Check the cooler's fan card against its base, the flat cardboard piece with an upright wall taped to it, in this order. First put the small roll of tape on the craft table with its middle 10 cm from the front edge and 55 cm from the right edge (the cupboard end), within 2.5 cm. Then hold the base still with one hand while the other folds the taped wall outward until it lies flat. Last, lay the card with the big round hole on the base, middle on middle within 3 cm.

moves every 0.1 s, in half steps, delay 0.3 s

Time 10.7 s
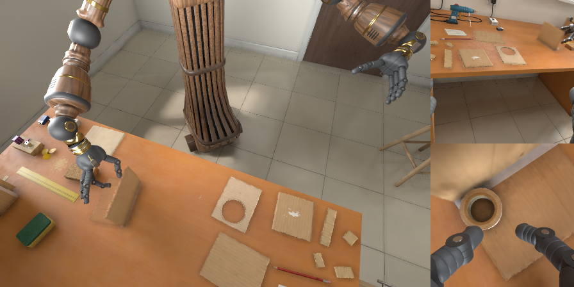C557 R403681332536587466437496423029t500474645i523602629m500520647r477602629e386604434 L633632395428519433431482570126t500576645i523426647m500426647r477426647e611598488

R521524488t500501500i500499500m500503501r500499500
R522528487t500501501i500501499r500501499
R516530489
R509530492
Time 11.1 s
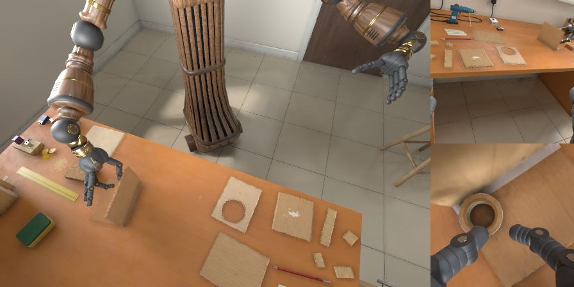C557 R405683331537587466437496423016t500479644i523600631m500512644r477600631e388605432 L633632395428519433430482570126t500576645i523426647m500426647r477426647e611598488

R506526492
R503522492
R502514494
hold
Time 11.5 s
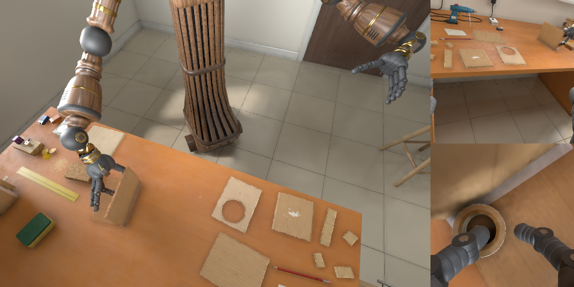C557 R408690328536587466437496423023t500479645i523603629m500519647r477603629e396607428 L633632396428519433431482570126t500576645i523426647m500426647r477426647e611599488

hold
hold
R500504500t500502500m500497500
R500506500t500505500m500495500
